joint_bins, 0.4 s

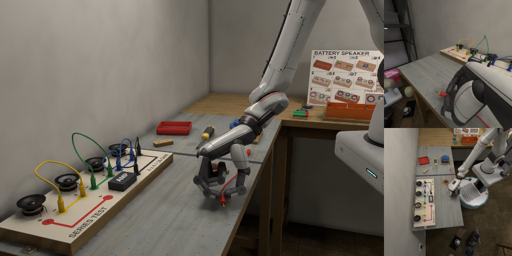R joints 6 23 138 -43 -42 72, 547 115 822, 4 50 -86, 100 2 6, 0, tips 24 51 154, 26 79 157, 9 62 96, -14 58 86, -30 57 78. Torso joints 504. Base. Camera 641 865 1232, -4 -96 -29, -100 4 -2

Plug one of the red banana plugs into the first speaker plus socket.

126 120 133 136 128 118 1 129 129 127 128 126 127 128 129 126 127 129 127 128 129 127 128 128 128 128
